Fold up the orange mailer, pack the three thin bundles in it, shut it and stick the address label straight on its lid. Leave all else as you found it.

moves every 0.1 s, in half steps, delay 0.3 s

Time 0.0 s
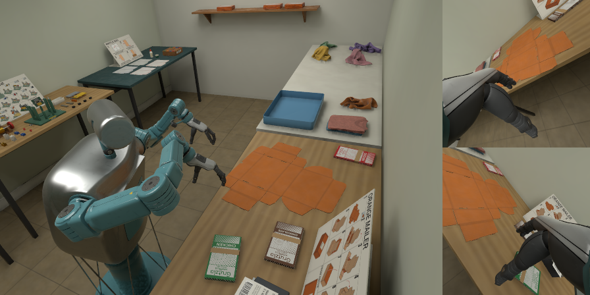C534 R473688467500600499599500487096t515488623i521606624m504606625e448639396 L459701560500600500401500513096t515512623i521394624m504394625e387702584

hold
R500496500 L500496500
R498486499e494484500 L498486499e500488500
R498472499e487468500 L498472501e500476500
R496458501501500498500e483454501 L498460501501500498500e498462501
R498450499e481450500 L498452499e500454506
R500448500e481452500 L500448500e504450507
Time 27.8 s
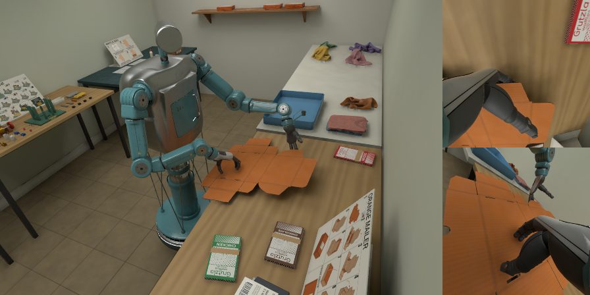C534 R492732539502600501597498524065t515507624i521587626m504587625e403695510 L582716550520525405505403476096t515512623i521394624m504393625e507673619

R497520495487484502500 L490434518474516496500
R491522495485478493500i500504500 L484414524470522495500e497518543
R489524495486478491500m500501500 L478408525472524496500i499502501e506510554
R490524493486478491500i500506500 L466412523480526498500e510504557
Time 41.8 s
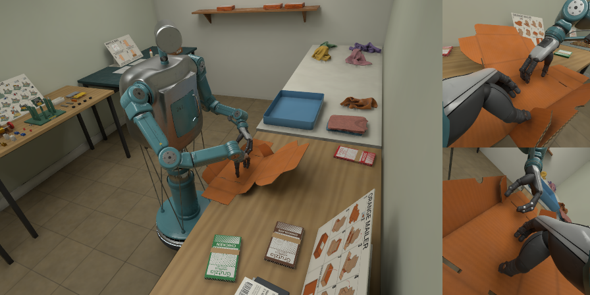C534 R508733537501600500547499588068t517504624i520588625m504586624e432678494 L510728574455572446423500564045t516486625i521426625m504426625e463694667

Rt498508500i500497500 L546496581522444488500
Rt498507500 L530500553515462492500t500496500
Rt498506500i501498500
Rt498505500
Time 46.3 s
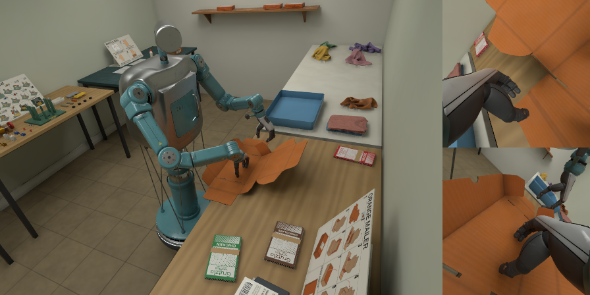C534 R508733537501600501546499589068t516503624i521586625m505586625e431678494 L541722592476596515413472539039t515480624i521426625m504426625e490689650

L465510560450476499500
L453512578440470498500
L452510575440470498500
L451512573440470498500
L451512573440470498500e346478558
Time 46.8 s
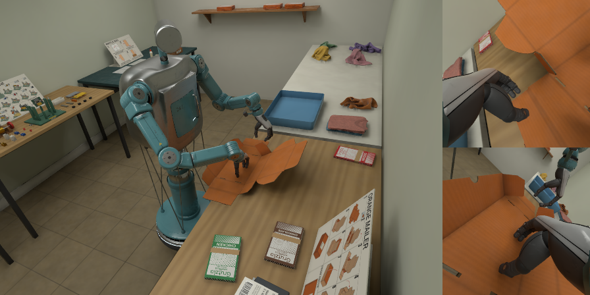C534 R508733537501600501546499589068t516503624i521586625m505586625e431678494 L535723601476596484407483534039t515480624i521426625m504426625e473692666

L451514573440470498500e356466542
L452520573442470499500e376456537
L455534572448472499500e405456530
L459548565458476500500e431472506
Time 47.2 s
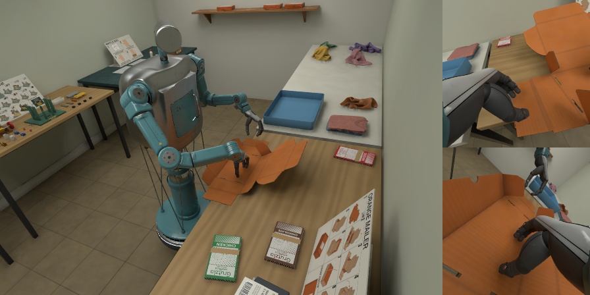C534 R508733537501600501546499589068t516503624i521586625m505586625e431678494 L525724613484582446402495520039t515480624i521426625m504426625e442687679

L470562543475484501500e460496481
L480566517
L488560484
L491548462
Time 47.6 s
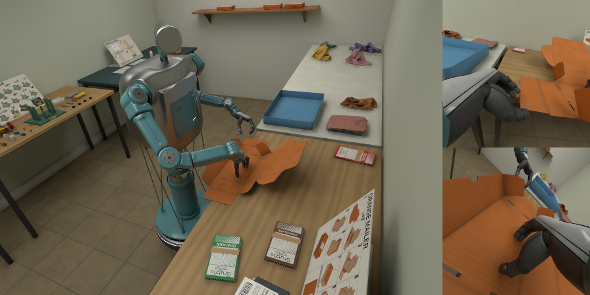C534 R508733537501600501546499589068t516503624i521586625m505586625e431678494 L516731626497559419400500503039t515480624i521426625m504426625e427682681

L491526447e500512479
L489504446502502501500e500500500
L495464463505510497500
L501430482512522495500
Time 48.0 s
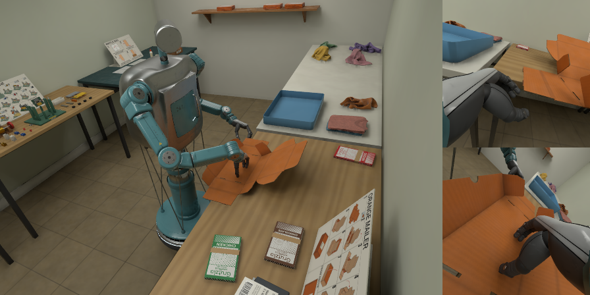C534 R508733537501600501546499589068t516503624i521586625m505586625e431678494 L513742620498557418400500502039t515480624i521426625m504426625e427686674

L509412484521538492500
L515408473526550489500
L519414458529556488500
L521426446531558488500
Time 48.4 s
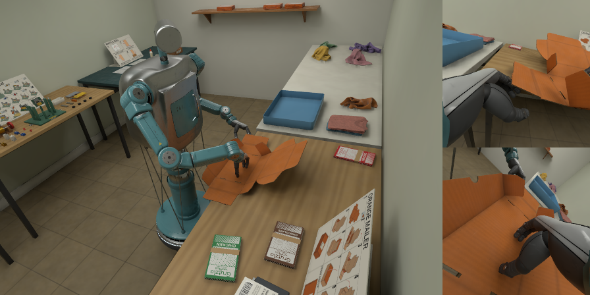C534 R508733537501600501546499589068t516503624i521586625m505586625e431678494 L512730615488565425402503518039t515480624i521426625m504426625e431681684

L522438436531558488500
L522446429531558488500e652502482
L522454421531558488500
L520462422529554488500
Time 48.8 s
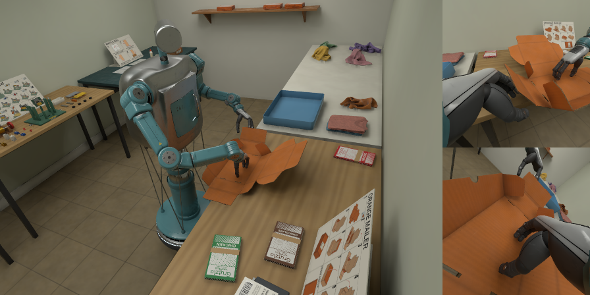C534 R508733537501600501546499589068t516503624i521586625m505586625e431678494 L514716607470579447415503552039t515480624i521426625m504426625e457679691

L515478450517534491500i501499500
L508492480
hold
hold
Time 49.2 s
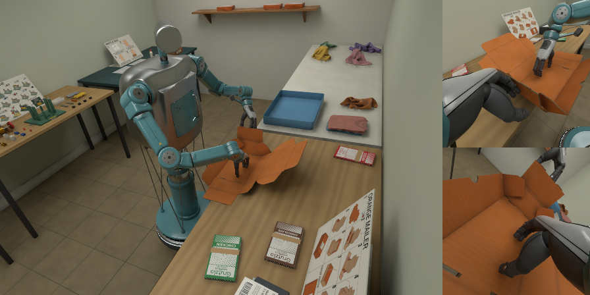C534 R508733537501600501546499589068t516503624i521586625m505586625e431678494 L518707593463591480442494582039t515480624i521426625m504426625e484679681

hold
hold
hold
Re488524526 Li500499500
Re483538543
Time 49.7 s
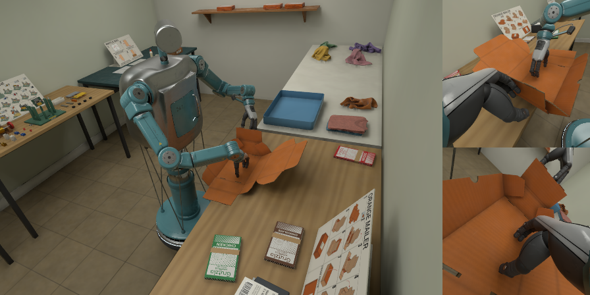C534 R508733537501600501546499589068t516503624i521586625m505586625e431678494 L517707592463591480443495582039t515480624i522426625m504426625e485679681

Re482540551
Re484536552
Re486534552 Li499499500
Re490528547
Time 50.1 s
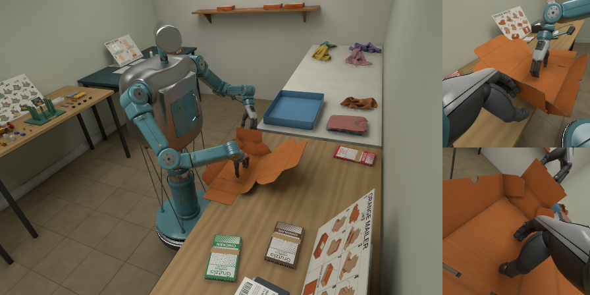C534 R508733537501600501546499589068t516503624i521586625m505586625e430683500 L517707592463591480443495582039t515480624i521426625m504426625e484679681

hold
hold
hold
L504452501520508489500t500505500i501494500m500495500
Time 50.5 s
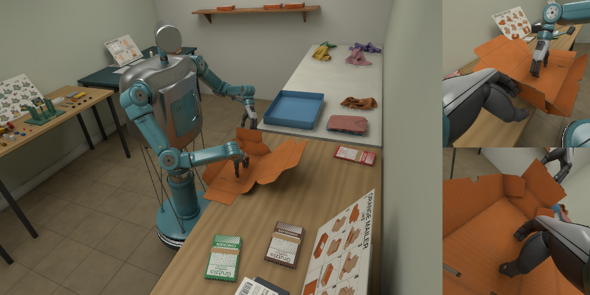C534 R508733537501600501546499589068t516503624i521586625m505586625e429687508 L517707592463591480443495582039t515480624i520426625m504426625e484679681

L498412501537512476500t500511500i501487500m500489500
L476436484537510476500t500516500i501480500m500484500
L451488462529506482500t500518500i501475498m500482500
L441520448522502488500t500518500i500481499m500482500
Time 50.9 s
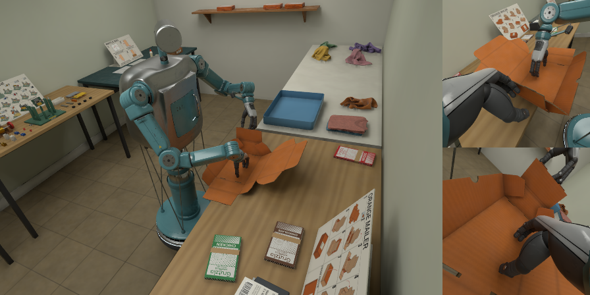C534 R508733537501600501546499589068t516503624i521586625m505586625e429687508 L517698593470595493446489583048t515484625i521421625m504422625e493675679

L439532446517500491500t500517498i500488499m500483500
L439536446515500492500
L441538448512500493500
L446546452511498493500
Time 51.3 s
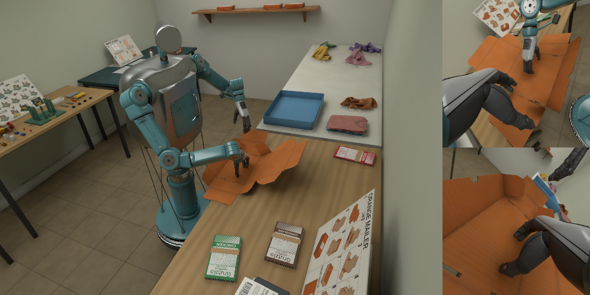C534 R508733537501600501546499589068t516503624i521586625m505586625e429687508 L504700583481598512446480582096t515508624i522394624m504397626e498679664

L451558462507500492500
L464572481500500492500
L478584497494500494500
L490590505491500495500
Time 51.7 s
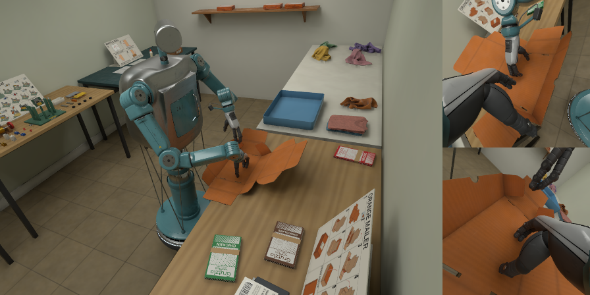C534 R508733537501600501546499589068t516503624i521586625m505586625e429687508 L494708575487597518444477580096t515512623i522394624m504394625e494686652

L499584502
L524552489505500504500
L547518475517500512500
L556500469526500518500
